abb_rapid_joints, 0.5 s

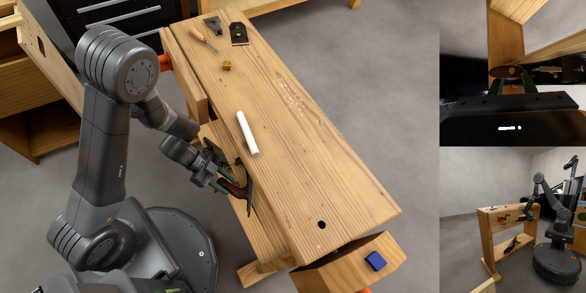R joints 75 46 108 98 -57 -32, -18 -395 654, -77 -35 -54, 42 -91 -1, 39. Torso joints 234. Camera -224 -199 1456, 37 -29 -88, -63 -78 -1
MoveAbsJ [75.1,45.9,108.1,97.6,-56.8,-31.6], vmax, fine, tool0;
g_MoveTo 38.7;
Set_torso [234.4];

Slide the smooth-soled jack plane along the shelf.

MoveAbsJ [76.9,47.2,104.8,110.1,-64.5,-31.3], vmax, fine, tool0;
g_MoveTo 29.3;
